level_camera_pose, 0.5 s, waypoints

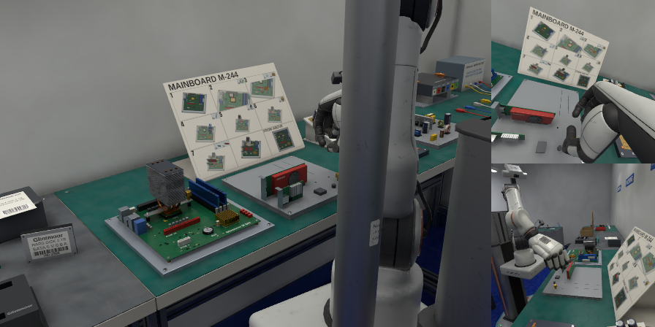R 195 439 1157, -20 98 -7, -33 0 95, 10, tips 24 43 155, 25 88 157, 9 61 105, -14 57 94, -30 55 85. Base. Camera 534, -1 38 93, 100 4 0
R549610539480598493467500595010t500500500i500500500m500500500r500500500l500500500 B500500500

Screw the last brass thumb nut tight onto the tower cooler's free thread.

R558619542481598494468499595010m500500501r500500501l501500499
